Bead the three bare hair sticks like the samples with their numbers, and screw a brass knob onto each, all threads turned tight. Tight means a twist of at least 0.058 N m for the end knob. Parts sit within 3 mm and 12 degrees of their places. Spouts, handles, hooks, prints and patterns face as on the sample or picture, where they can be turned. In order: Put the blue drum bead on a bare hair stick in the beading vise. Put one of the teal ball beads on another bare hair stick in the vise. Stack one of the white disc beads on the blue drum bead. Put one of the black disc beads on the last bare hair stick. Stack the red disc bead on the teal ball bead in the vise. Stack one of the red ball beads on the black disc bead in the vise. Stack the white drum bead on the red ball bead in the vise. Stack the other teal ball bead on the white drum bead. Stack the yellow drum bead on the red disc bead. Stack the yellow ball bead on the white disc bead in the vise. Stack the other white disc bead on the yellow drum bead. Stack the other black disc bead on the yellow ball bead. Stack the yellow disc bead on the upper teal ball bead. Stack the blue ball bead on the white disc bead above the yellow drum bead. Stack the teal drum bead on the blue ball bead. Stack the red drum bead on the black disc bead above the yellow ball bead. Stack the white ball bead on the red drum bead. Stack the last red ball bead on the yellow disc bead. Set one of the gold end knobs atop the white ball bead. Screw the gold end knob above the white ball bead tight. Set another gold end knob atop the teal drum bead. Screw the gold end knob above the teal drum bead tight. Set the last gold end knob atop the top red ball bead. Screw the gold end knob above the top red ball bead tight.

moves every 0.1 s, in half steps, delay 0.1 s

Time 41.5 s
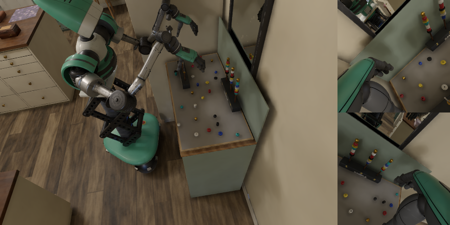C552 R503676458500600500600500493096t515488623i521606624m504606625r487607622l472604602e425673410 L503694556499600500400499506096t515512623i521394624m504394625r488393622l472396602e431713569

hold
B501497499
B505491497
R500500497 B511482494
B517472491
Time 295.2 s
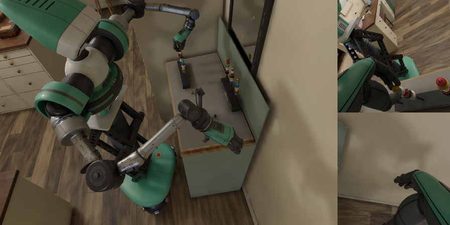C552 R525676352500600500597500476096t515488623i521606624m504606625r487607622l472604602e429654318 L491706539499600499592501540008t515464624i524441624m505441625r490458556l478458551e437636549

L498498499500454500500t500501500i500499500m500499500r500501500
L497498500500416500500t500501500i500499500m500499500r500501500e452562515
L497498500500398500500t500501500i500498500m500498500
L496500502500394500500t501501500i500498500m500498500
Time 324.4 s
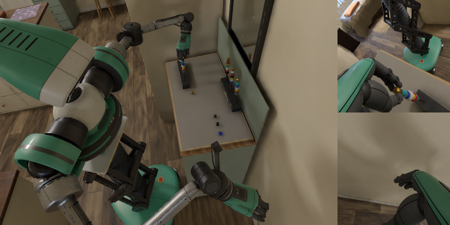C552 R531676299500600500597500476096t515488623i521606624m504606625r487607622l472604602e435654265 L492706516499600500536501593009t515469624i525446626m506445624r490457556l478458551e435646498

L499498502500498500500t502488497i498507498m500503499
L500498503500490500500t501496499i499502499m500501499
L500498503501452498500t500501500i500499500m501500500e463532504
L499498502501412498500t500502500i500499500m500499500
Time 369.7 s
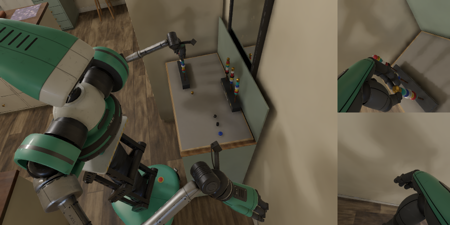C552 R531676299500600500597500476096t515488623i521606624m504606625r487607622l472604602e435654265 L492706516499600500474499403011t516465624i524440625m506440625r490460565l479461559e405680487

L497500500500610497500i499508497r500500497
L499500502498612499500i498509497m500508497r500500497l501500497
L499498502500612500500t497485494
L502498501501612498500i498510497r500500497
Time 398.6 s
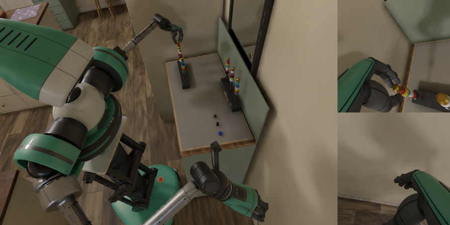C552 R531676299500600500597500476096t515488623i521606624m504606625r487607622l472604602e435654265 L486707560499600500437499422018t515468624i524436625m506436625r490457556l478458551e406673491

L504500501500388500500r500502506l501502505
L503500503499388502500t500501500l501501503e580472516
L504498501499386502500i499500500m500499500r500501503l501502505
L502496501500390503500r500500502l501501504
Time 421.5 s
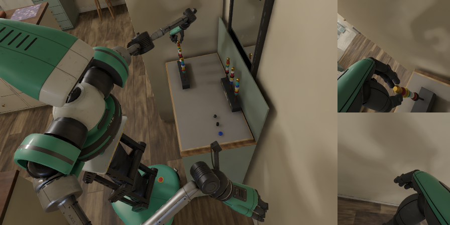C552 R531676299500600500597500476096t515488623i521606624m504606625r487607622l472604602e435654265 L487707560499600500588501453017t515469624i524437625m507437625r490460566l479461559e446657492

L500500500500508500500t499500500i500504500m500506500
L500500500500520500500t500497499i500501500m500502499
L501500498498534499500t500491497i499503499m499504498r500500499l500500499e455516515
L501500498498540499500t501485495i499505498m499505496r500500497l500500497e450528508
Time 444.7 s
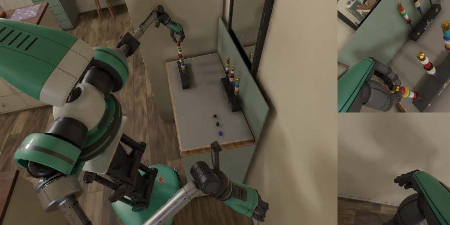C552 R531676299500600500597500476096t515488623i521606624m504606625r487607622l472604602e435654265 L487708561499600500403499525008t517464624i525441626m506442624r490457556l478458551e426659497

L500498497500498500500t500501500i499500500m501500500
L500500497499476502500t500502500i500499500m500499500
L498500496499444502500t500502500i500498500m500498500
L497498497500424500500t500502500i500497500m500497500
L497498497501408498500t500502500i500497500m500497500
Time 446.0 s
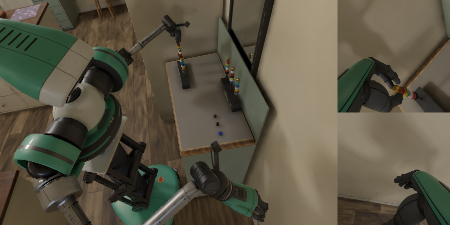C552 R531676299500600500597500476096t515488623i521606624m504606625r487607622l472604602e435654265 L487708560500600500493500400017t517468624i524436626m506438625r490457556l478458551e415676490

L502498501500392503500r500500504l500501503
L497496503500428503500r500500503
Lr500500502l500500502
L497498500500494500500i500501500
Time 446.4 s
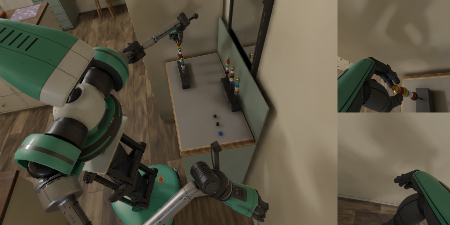C552 R531676299500600500597500476096t515488623i521606624m504606625r487607622l472604602e435655265 L488707560499600500560501420018t516469624i524435626m506437625r490458561l478460555e432669492

Lt499501501r500500502
Lr500500502l500500502
Lt499499500i500503499m500501500r500501503l501501502
L501500498499502502500t500494500i500506500m500504501l501501502
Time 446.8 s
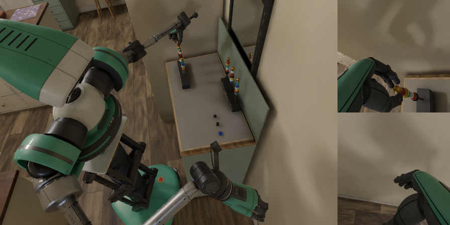C552 R531676299500600500597500476096t515488623i521606624m504606625r487607622l472604602e435654265 L487707561499600500562501422019t515470625i524436626m506437625r490459564l478460558e433668493

hold
L498500499500504500500t500495500i500505500m500504500
L498500499500510500500t500500499i500500499
L501502498498544499500t500493497i499505498m500504498r500500499l500500499
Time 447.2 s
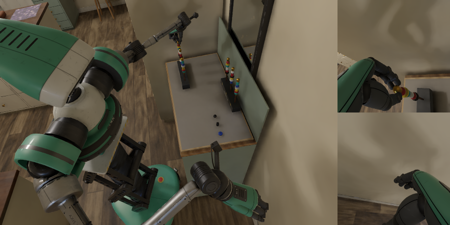C552 R531676299500600500597500476096t515488623i521606624m504606625r487607622l472604602e435654265 L487707560499600500561501420012t515466625i524440626m506440626r490460566l479461560e433668493

L501502498498584499500t501486495i498509497m500506497r500500497l500500498
L496500499501606498500t501481493i498512496m500509496l501500497e404534492
L496498499501612498500t500482494r500500497
L497498500500612500500m500506498r500500497l501499497
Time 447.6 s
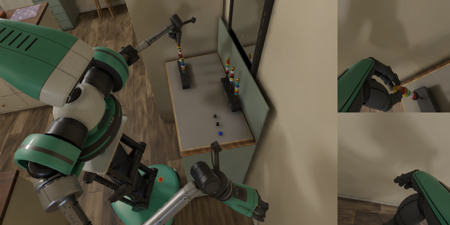C552 R531676299500600500597500476096t515488623i521606624m504606625r487607622l472604602e435654265 L487708560499600499514500401008t518464624i524440626m506443624r491460564l479461558e419674491

L500498500500612500500t494484494i497513495m500504498
L501498498500612497500t491485494i497514495r499500497l500500498
L500498500500612497500t489488495m501500499r499500497l500500498
L500496500501612498500t486487495i498516494m501499500l500500498
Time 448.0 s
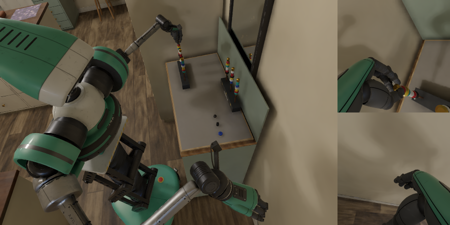C552 R531676300500600500597500476096t515488623i521606624m504606625r487607622l472604602e435654265 L486708561498600499437498422003t525461623i524438626m505447623r490460561l479460555e408676490

L501496498501612498500t484489495i498517494m501497501r500499497l500499498
L503494497501600498500l500499498
L503494497500588500500m501494503
L504494495500576500500
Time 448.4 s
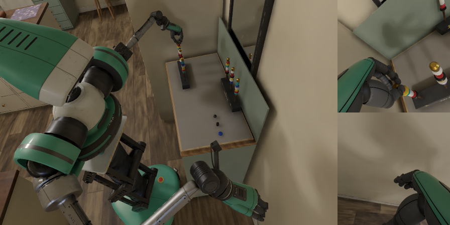C552 R531676300500600500597500476096t515488623i521606624m504606625r487607622l472604602e435654265 L486708561499600500401499488000t528456621i525438626m505452621r490459557l479459552e414669494

L502492494500550500500m501490504r500499499l500499499
hold
Lt489492498i496514496m501495502r500498499
hold
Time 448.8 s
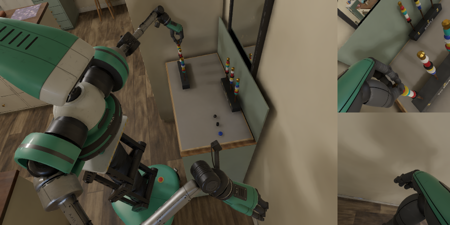C552 R531676300500600500597500476096t515488623i521606624m504606625r487607622l472604602e435654265 L487708561499600499403499524000t529454620i526439626m505455619r490458556l478458551e426659497

Lt491493498
Lt489497499i498511496m501492504r500500502l500501501
L501494493500496500500t488508502i499504498m501486506r500501504l501501503
L501494493502470501500t487515503i499499498m501482506r500502508l501503506
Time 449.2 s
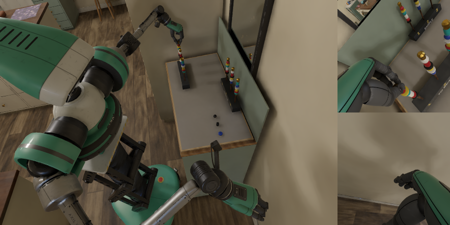C552 R531676300500600500597500476096t515488623i521606624m504606625r487607622l472604602e435654265 L487708561499600500403499525000t530454621i524438627m505455619r490457556l478459551e426658497

L499494492500440503500t486516504i499498499m501480507r500501505l500501505
L498494493500420500500t486514502i499499499m501478507l500501503
L501498493500408500500t493506500m501479506r500500502l500500502e425550475
L502502494500400500500t498501500i499501499m501485504l501501502
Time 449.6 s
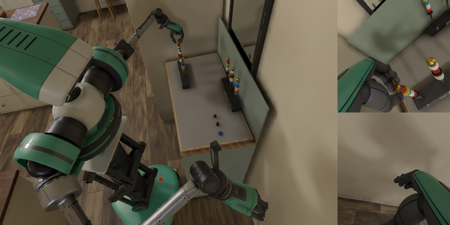C552 R530676300500600500597500476096t515488623i521606624m504606625r487607622l472604602e435654265 L486707561499600500401499488017t516470625i524435626m506441623r490459563l478461557e415668494

L502502494500396500500t501498500i500501500m501500500l500500502
L501500498501412498500m500506499r500500502l500500502
L500500500501450498500m500508499
Lr500501501
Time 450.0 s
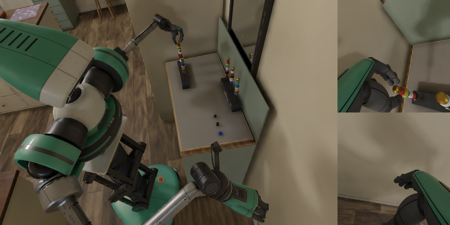C552 R531676299500600500597500476096t515488623i521606624m504606625r487607622l472604602e435654265 L487707560499600500432499426022t514471625i524436625m507432626r490459565l478461559e406674491

hold
L500498500
Lt501495500i500504500m500505499
L500500500500502500500i500505500m500506499
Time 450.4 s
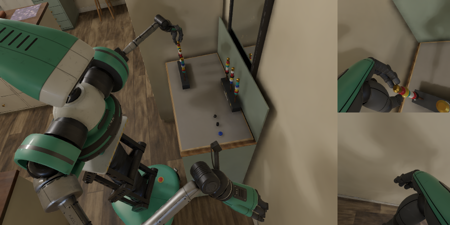C552 R531676299500600500597500476096t515488623i521606624m504606625r487607622l472604602e435654265 L487707561499600500438500422019t514470625i524436625m507436626r490460566l478461560e406674491

L500500500499504502500t500495500i500505500m500506500
L500500500499504502500t500495500i500500499m499500500
L498500499500504500500t500495499i499503499m499502499
Lt502483494i498509497m499508496r500500498l501499498
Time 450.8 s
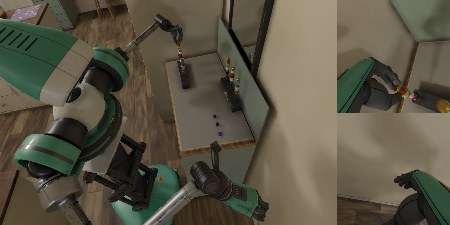C552 R531676299500600500597500476096t515488623i521606624m504606625r487607622l472604602e435654265 L487707561499600500436499423012t515466625i524439626m507440626r490460566l478461560e406674491

L498500499500518500500t503472487i497516495m499514493r500500497
L500500500500554500500t504469485i497518493m499516492l501500497
L499500502500586500500i497519492m500516492r500500497l501500497
L499500502500600500500t502470485i497520492r500500497
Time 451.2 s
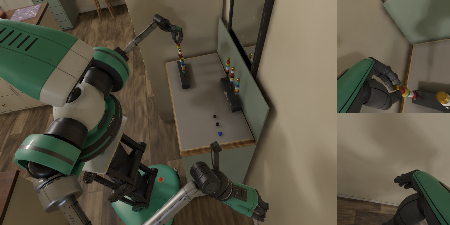C552 R531676299500600500597500476096t515488623i521606624m504606625r487607622l472604602e435654265 L487708560499600500423499436007t516463624i524439626m505443624r490460563l479460558e406674491

L500498500500598500500m500513494l500500498
L501498496498588499500t496471485m498511494r500500497l500500498
L502498494500580500500t493471486m498508496l500500498
L501496496500558500500
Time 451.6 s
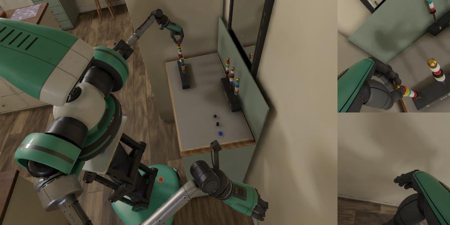C552 R531676300500600500597500476096t515488623i521606624m504606625r487607622l472604602e435654265 L486708561499600499400499499002t524461623i526440626m506448623r491460560l479460555e416666496

Lt491474487i494520492r499499498l500499498
L500496497500508500500
L501494496502502501500t489475487i494521491
L501496496i495522490r500499499l500499499
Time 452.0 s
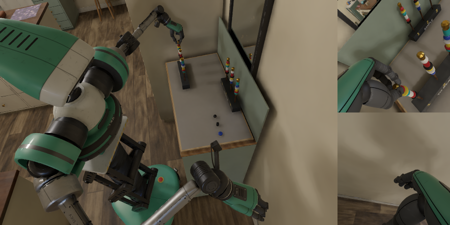C552 R531676300500600500597500476096t515488623i521606624m504606625r487607622l472604602e435654265 L486708561500600499403500525000t524459623i525439626m504449623r490459558l479460552e425658498

Lt488475487i496523490
Lt490476488i498520492
Lt494489495i499510497m501503498
L503496497500502500500t500501500i499499500m500499500r500501500l500501500
Li498498500
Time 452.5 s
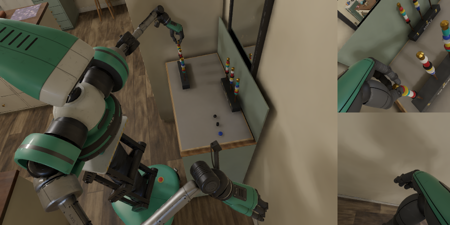C552 R531676300500600500597500476096t515488623i521606624m504606625r487607622l472604602e435654265 L486708561499600500403499525000t523459623i525439626m504449623r490459557l478459551e425658498

L501496496502498501500t499501500i499498500m500498500
L501496496t498502500i499498500m500497500
Lt498503500i499497500m499495501
L501488496t495512501i499493499m500485502r500501502l500500503
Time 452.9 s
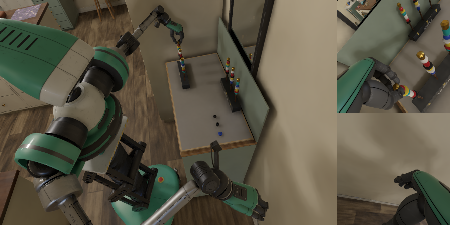C552 R531676300500600500597500476096t515488623i521606624m504606625r487607622l472604602e435654265 L486708561499600500403499525005t524462623i523435626m504448622r490460557l478460552e425658498

L501478496t493519501i500488499m501477502r500499505l501501503
L500468497t494518501i501489499m502473501r500500505l501501506
L498460499t496511501i501495500m503487501r500500503
L492456494t498505500m502497501r500499504l500500504
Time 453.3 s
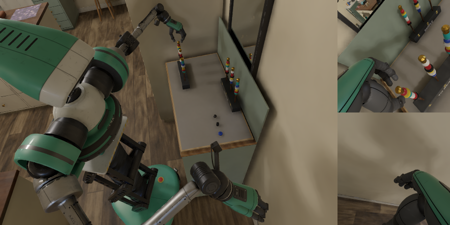C552 R531676299500600500597500476096t515488623i521606624m504606625r487607622l472604602e435654265 L487704561499600500403499525039t518478624i523424625m504426625r490460561l479460555e425658498

L483458483r500499503l500500502
L473460473t499500500r500500502
L465462467t499500500m500501500r500500502
L464466466r500501501e452522492
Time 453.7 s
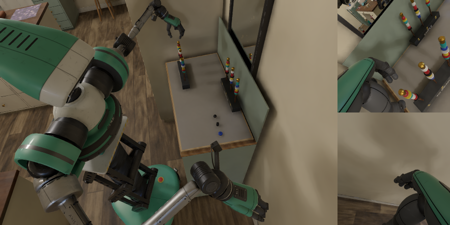C552 R531676299500600500597500476096t515488623i521606624m504606625r487607622l472604602e435654265 L484695558499600500403499525045t516483624i523423626m506423626r490459565l479461559e419660498

L467472468
L474478474
L482486481
L489492488l500500501
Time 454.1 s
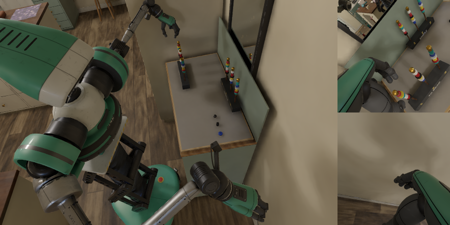C552 R531676299500600500597500476096t515488623i521606624m504606625r487607622l472604602e435654265 L477688551499600501403499525045t515483624i523423626m506423626r490460566l479461559e410665496

hold
hold
hold
hold
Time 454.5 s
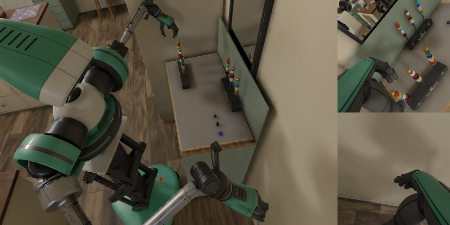C552 R531676299500600500597500476096t515488623i521606624m504606625r487607622l472604602e435654265 L475687549499600500403499525045t515483624i523423626m506423626r490460566l478461560e408666495

hold
hold
hold
hold
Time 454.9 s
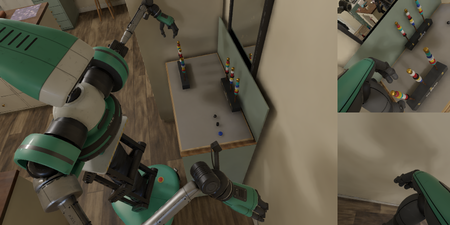C552 R531676299500600500597500476096t515488623i521606624m504606625r487607622l472604602e435654265 L475687549499600500403499525045t515483624i523423626m506423626r490460566l478461560e408666495

hold
hold
hold
hold
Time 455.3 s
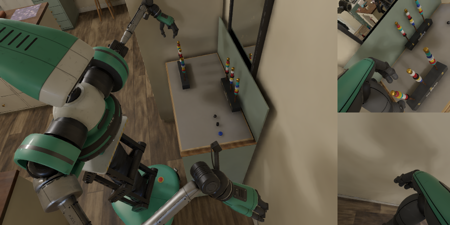C552 R531676299500600500597500476096t515488623i521606624m504606625r487607622l472604602e435654265 L475687549499600500403499525045t515483624i523423626m506423626r490460566l478461560e408666495

done
